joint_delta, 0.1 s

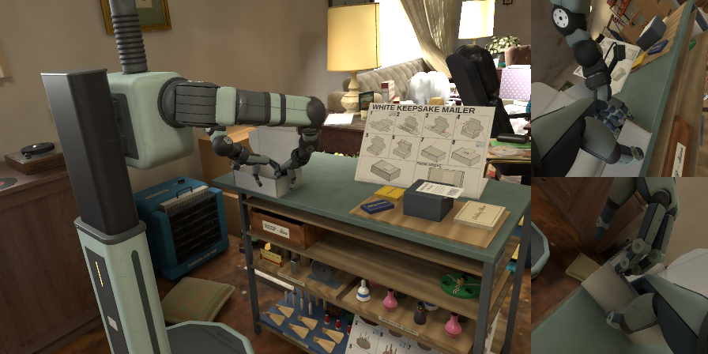R joints 77 28 78 69 43 -22 -133, 516 -85 743, 0 0 -100, 2 100 0, 15, tips 12 26 104, 18 53 105, 3 54 105, -11 54 102. L joints 86 14 59 112 19 58 -55, 441 -64 793, 24 -14 -96, -82 50 -28, 57, tips 13 -6 105, 18 -73 105, 4 -77 106, -10 -74 102. Torso joints 701. Base. Camera -503 -949 1283, 68 65 -35, 66 -74 -9

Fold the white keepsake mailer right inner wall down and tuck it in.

R501506502513500507504501t500500500i500499500m500500500r500500500 L539545574544635442561489t500496500i500505500m500511500r500505500 B500500500
